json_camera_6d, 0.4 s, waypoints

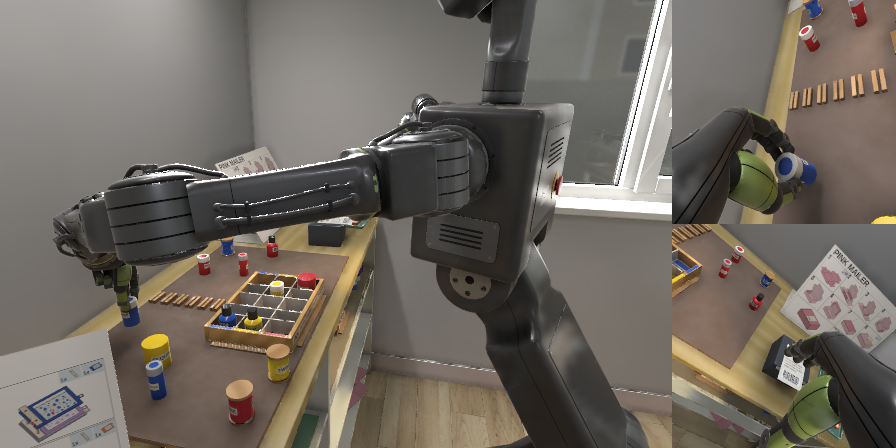R 140 -134 1144, 1 94 33, -97 -7 22, 96, tips 15 -12 123, 21 106 124, 4 106 125, -13 107 122, -28 104 102. L -412 152 777, -1 94 33, 30 32 -90, 25, tips 15 -27 124, 23 -68 125, 6 -67 125, -10 -41 59, -22 -40 54. Base. Camera 1301, 0 -94 -33
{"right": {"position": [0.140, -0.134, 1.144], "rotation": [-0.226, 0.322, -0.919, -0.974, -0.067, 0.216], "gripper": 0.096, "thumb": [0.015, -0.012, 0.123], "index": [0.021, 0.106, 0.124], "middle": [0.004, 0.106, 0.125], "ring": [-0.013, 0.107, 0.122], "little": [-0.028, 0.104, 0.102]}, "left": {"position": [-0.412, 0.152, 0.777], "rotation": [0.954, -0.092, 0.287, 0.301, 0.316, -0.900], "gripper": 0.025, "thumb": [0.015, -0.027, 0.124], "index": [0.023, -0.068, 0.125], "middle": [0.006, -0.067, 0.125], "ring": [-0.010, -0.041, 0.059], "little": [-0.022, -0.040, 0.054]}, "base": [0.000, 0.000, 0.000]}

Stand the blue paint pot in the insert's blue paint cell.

{"right": {"position": [0.140, -0.134, 1.145], "rotation": [-0.227, 0.321, -0.920, -0.974, -0.066, 0.217], "gripper": 0.096, "thumb": [0.015, -0.012, 0.123], "index": [0.021, 0.106, 0.124], "middle": [0.004, 0.106, 0.125], "ring": [-0.013, 0.107, 0.122], "little": [-0.028, 0.104, 0.102]}, "left": {"position": [-0.327, 0.121, 0.828], "rotation": [0.954, -0.095, 0.285, 0.301, 0.315, -0.900], "gripper": 0.011, "thumb": [0.016, -0.040, 0.120], "index": [0.023, -0.061, 0.123], "middle": [0.006, -0.062, 0.123], "ring": [-0.010, -0.042, 0.056], "little": [-0.022, -0.041, 0.052]}, "base": [0.000, 0.000, 0.000]}
